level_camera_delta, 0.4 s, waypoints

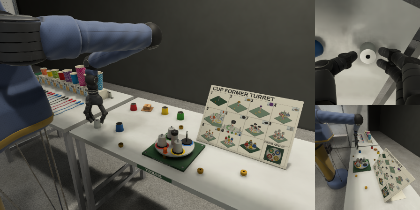R -394 656 1271, -1 100 0, -95 -1 32, 46, tips 0 -35 177, 15 34 178, -15 33 178. Base. Camera 710, -1 40 91, 100 2 0

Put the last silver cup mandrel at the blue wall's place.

R500508500500500500501t500500500i500500500m500500500 B500500500
